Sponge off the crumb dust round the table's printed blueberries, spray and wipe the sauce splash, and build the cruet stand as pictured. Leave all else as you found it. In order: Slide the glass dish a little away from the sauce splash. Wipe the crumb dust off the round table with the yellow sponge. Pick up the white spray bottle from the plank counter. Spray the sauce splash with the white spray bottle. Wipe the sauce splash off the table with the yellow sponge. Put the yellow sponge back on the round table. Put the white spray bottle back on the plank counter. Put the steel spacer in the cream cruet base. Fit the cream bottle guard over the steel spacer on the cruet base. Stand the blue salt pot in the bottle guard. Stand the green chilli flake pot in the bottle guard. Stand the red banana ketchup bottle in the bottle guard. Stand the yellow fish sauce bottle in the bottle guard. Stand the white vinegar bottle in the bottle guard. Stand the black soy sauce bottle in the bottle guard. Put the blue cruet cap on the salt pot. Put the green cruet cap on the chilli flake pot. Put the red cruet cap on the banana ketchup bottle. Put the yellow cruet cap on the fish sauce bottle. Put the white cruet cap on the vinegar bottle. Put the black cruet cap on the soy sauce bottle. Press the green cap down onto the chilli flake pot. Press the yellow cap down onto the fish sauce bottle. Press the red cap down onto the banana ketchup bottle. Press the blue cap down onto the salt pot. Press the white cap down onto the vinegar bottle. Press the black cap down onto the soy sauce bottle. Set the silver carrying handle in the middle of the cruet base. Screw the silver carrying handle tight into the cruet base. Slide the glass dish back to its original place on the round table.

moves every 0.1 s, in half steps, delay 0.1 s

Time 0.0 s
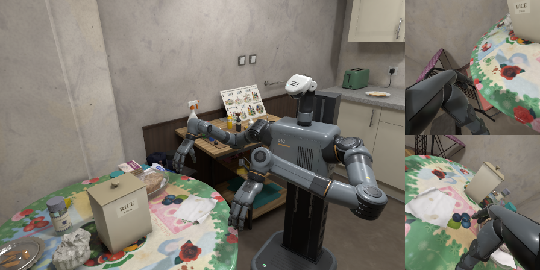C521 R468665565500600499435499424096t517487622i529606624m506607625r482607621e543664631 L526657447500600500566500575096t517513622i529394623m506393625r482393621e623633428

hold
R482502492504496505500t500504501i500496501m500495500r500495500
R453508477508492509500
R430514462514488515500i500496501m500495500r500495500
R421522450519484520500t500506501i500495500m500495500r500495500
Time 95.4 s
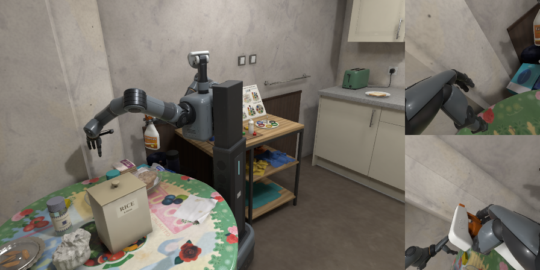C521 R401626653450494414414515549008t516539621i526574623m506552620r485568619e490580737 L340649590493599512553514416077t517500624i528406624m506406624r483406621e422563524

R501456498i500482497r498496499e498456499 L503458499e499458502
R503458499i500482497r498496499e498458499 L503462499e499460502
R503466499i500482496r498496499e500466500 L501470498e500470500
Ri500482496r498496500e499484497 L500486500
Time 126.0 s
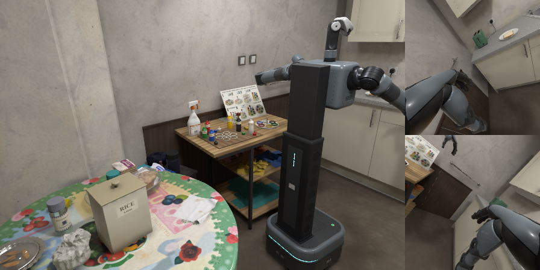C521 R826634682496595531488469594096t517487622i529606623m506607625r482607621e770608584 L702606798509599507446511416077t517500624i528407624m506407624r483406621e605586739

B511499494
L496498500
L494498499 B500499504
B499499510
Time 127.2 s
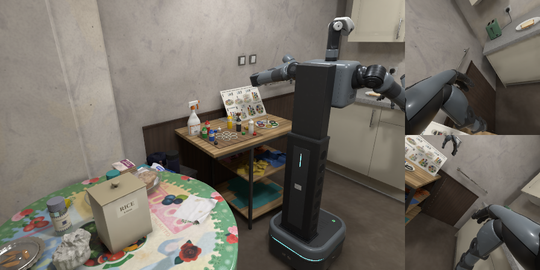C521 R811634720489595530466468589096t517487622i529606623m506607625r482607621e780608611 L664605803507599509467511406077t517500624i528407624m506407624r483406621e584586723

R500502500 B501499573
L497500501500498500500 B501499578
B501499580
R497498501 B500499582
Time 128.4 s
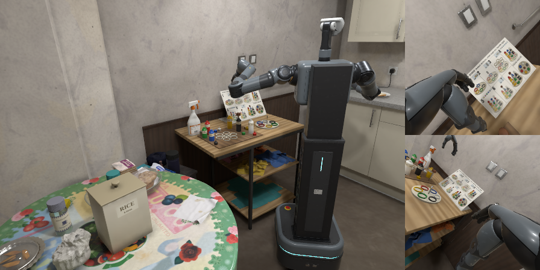C521 R721634791473595516417469547096t517487622i529606623m506607625r482607621e765608690 L555606762500599512535511407077t517500624i528407624m506407624r483406621e544586644

B501498567
B502498561
R503500499 B501498556
L502500501 B501498549
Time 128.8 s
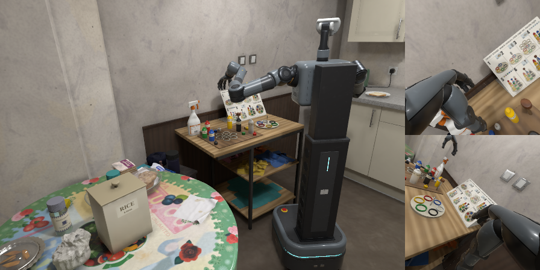C521 R689634798470595510410469530096t517487622i529606623m506607625r482607621e752608707 L531606737498599512552511415077t517500624i528407624m506407624r483406621e543586621

R503500499 B501498542
L503498499 B502498534
R504500500 L503498502 B502498527
B502498519
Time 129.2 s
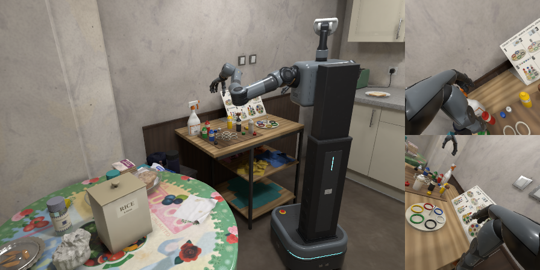C521 R668634799469595507407469519096t517487622i529606623m506607625r482607621e743608715 L519606720496599511562511422077t517500624i528407624m506407624r483406621e545586607

B502498511
R503500499 L502500501500502500500
hold
hold
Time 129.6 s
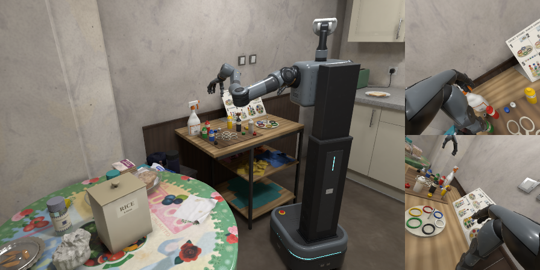C521 R664634800469595506406469516096t517487622i529606623m506607625r482607621e742608717 L517606716496599511563511424077t517500624i528407624m506407624r483406621e545586605

hold
hold
B500500500
Lt500502500i500497501m500498501r500504500
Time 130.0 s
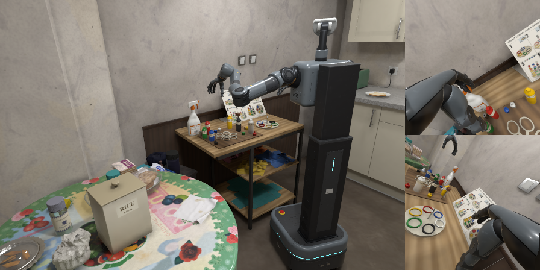C521 R664634800469595506406469516096t517487622i529606623m506607625r482607621e741608717 L517606716496599511563511424077t517500624i528407624m506407624r483406621e545586605

Lt500506500i501492501m500494501r502523495
Lt500510499i501492500m500490500r504547475
Lt500510498i501492498m500489499r503546456
Lr502527455
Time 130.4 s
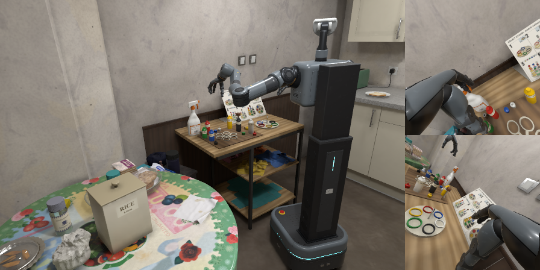C521 R664634800469595506406469516096t517487622i529606623m506607625r482607621e742608717 L517606716496599511563511424095t517510623i529399625m506397625r487451598e545586605

Lm500496500r500509471
Lr500502488
Lr500501495
hold
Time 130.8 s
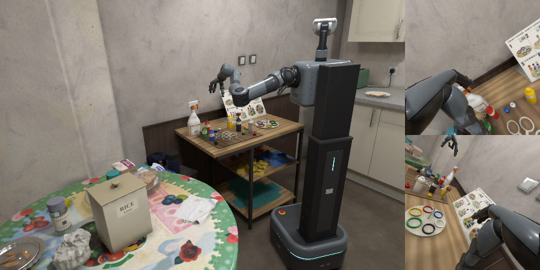C521 R664634800469595506406469516096t517487622i529606623m506607625r482607621e741608717 L517606716496599511563511424096t517513622i529399625m506393625r487460568e545586605

hold
hold
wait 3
R504526516500496500500 L482520503498496499500t500495502i500499500m500501500
R509554533500490500500 L463542509497492498500t500486502i500504500m500507500
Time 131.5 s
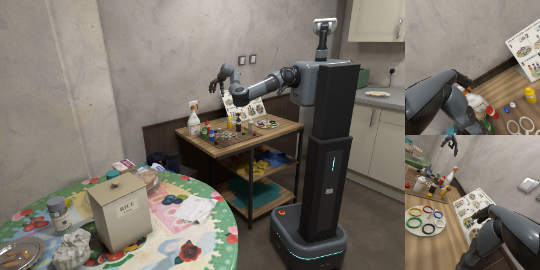C521 R665636801469595506406469515096t517487622i529606623m506607625r482607621e740608718 L516607716496599511564511424096t517512622i529398625m506393625r487460567e545586606

R509572544498486499500 L445560515497488498500t500482502i499510500m500512500
R507574548499486497500 L436568519495486497500i499510500m500512500
R508562539499490497500 L434572518495486497500t500491499i499509499m500512500
R508544526501492498500 L435570516497484498500t500490500i499510500m500512500
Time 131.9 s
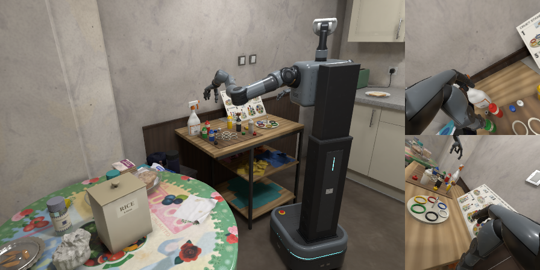C521 R666652811469595501405469506096t517487622i529606623m506607625r482607621e726601726 L502623720498600506572506431066t517493624i527411625m506409625r487460567e543586611

R507522511501496498500 L437570512497484498500i499510500m500512500
L437570512495486497500t500493500i499510500m500512500
R503502502 L439566513495486497500t500497500i500504500m500505500
L445560515497486498500t500498500i500503500m500504500
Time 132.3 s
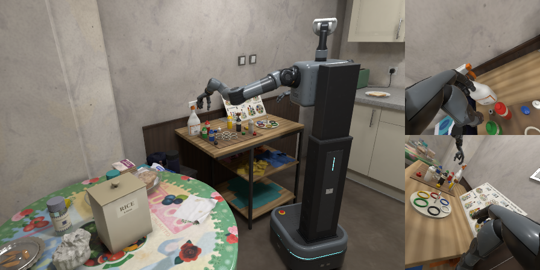C521 R667654811469595501405469504096t517487622i529606623m506607625r482607621e721597729 L490636722500600502579501438048t517485624i526421625m506421625r487460567e541589621

L456548512497490501500t500493499i500504499m500504499r500500499
L468534507497494501500t500499500i500501500m500502500
L486516504500496500500t500494499i500503499m500504499
L497504501t500503500i500499500m500499500
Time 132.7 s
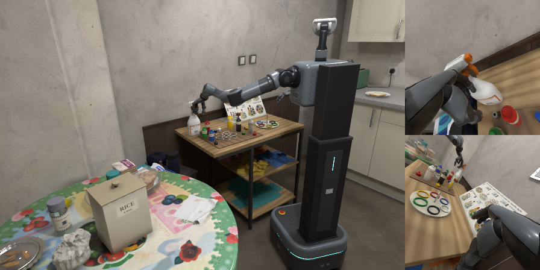C521 R666654812470595501405470504096t517487622i529606623m506607625r482607621e720597729 L483644724500600500582500443040t517481623i526424624m506424624r487460566e541592627

Lr500500501
hold
hold
hold
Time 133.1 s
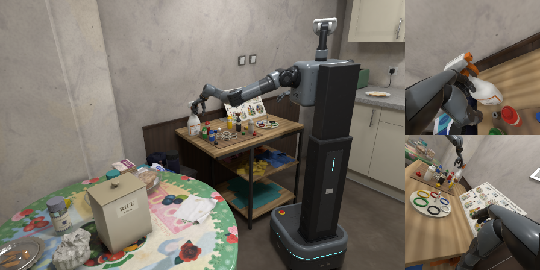C521 R667654812469595501405469504096t517487622i529606623m506607625r482607621e720597729 L483644724500600500582500443045t517484623i526423624m506422624r487460567e541592627

L499500497
hold
hold
hold
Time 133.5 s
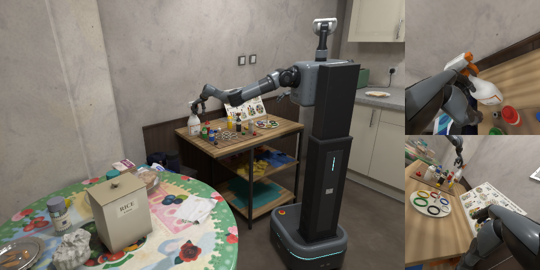C521 R667654812469595501405469504096t517487622i529606623m506607625r482607621e720597729 L483644724500600500582500443045t517484623i526423624m506422624r487460567e541592627

hold
L500526500500490500500t500499500
L499554497500482500500t501490499i500504500m500504500r500500498
L500578496500474500500t500498500i500502500m500502500r500500499
L503588495500470500500t500492500i500504500m500504500e518544522
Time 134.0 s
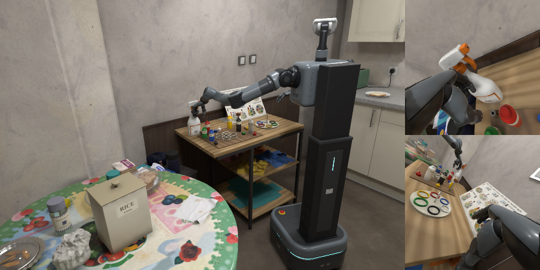C521 R667654812469595501405469504096t517487622i529606623m506607625r482607621e720597729 L483654723500600500588500453037t517479623i526425624m506425624r487460566e543598629

L504588498500474500500t501481496i499510499m500510498r500500498e518540524
L502580497500480500500t500497500i500502500m500502500r500500501
R501500498 L501562498t500507501i500498501m500498501
L501546498
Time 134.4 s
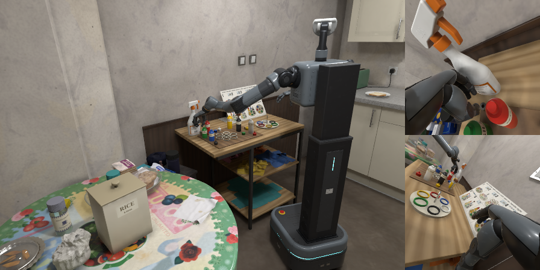C521 R667654812469595501405469504096t517487622i529606623m506607625r482607621e721597729 L484671723500600500594500466028t517473623i526429624m506428624r487460566e547606634

L500524500i500497500
hold
L500500500
Li500498500
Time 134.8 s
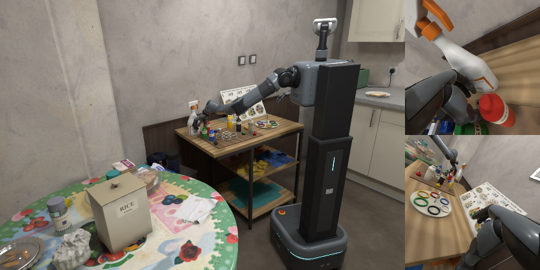C521 R667654812469595501405469504096t517487622i529606623m506607625r482607621e721597729 L484674723500600500594500466038t517481624i526426625m506426625r487460567e548607635

L500502500t500496500i500502500m500503500
L500514500t500493500i500504500m500505500
L501528503t500494500i500505500m500506500
L501532503t500495500i500505500m500506500
L502528501t500496500i500505500m500506500
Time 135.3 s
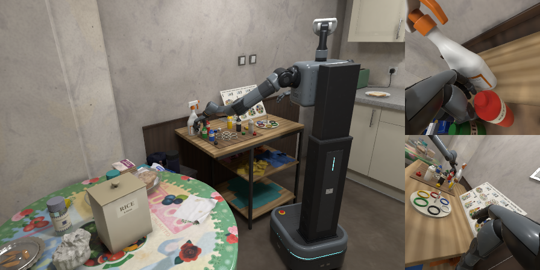C521 R667654812469595501405469504096t517487622i529606623m506607625r482607621e721597729 L484679723500600500594500466026t517474624i526431625m506432625r487460567e549609637

L502518501t500496500i500505500m500506500
Lt500496500i500505500m500506500
Lt500495500i500505500m500506500
Lt500495500i500505500m500506500
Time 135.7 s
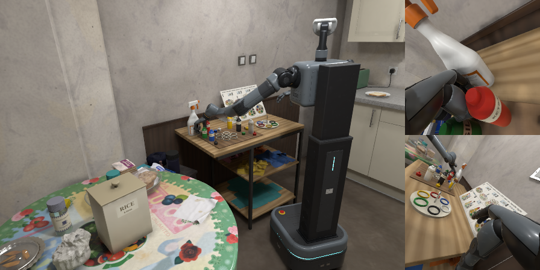C521 R667654812469595501405469504096t517487622i529606623m506607625r482607621e721597729 L484681723500600500594500466015t517470624i525437625m506439625r487460567e550610638

Lt499500500i500505500m500501500
Lt500498499i500501500m500502499
Lt500491498i500502499m500504498r500500499
Lt501485496i500504498m500507497r500500497
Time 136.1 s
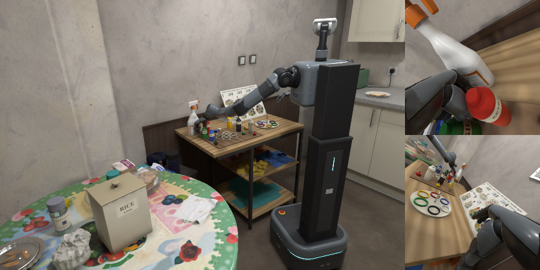C521 R667654812469595501405469504096t517487622i529606623m506607625r482607621e721597729 L484681723500600500594500466013t517470624i525439625m506440625r487460567e550610638

hold
Li500505498m500508497r500500497
L500494500r500500497
L500466500r500500497
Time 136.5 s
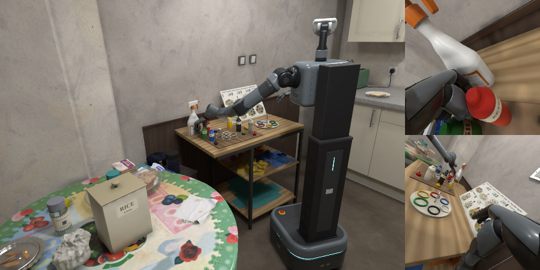C521 R667654812470595501405469504096t517487622i529606623m506607625r482607621e721597729 L484680723500600500594500466011t517468624i525440624m506441625r487460562e550610638

L500432500r500500497
L501402498i500505499r500500497
L506392501t502486496i499506499e476456474
L526396508500504500500t503484495i499507498m500509496r500499498e477456475
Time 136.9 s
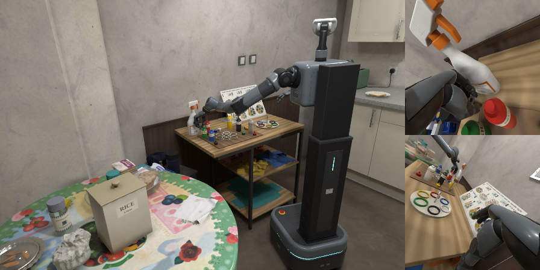C521 R667654812469595501405469504096t517487622i529606623m506607625r482607621e721597729 L484663723500600500594500466011t517468624i525439625m506441625r487460559e545603632

L548412516498508499500r500499498
L577448523498514499500i499508497
L598480531500520500500t502484495r500499499
L607500534500522500500
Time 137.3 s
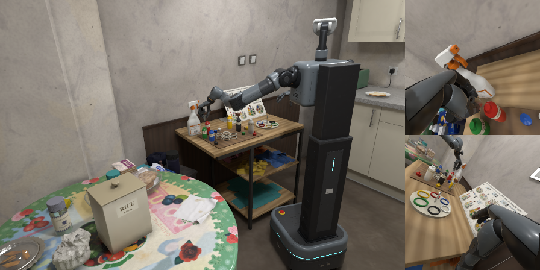C521 R667654812469595501405469504096t517487622i529606623m506607625r482607621e721597729 L499651728499600500590501457010t517467624i525440624m506441625r487459557e544600629

L607504534498520499500
L607506534498520499500e505512507
L609506535501522498500e505512512
L606504536501522498500e509516517
